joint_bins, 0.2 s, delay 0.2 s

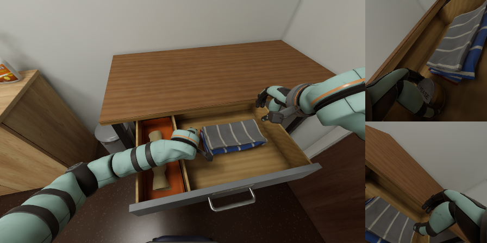R joints 56 71 -20 136 89 -114 101, 499 -230 231, 17 0 -99, 99 0 17, 33, tips 12 17 105, 18 62 105, 3 62 105. L joints 60 20 -56 103 46 -106 97, 515 -37 23, 7 -2 -100, -98 19 -7, 51, tips 12 -9 105, 17 -72 105, 3 -72 105. Torso joints 147. Base. Head 0 36. Camera 214 -1 530, 64 0 -77, 0 -100 0

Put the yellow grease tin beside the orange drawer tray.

128 128 128 128 128 128 128 104 128 128 128 128 128 128 128 128 128 128 128 128 128 128 128 128 186 128 131 128 128 124 128 128 125 128 128 128 128 128 128 128
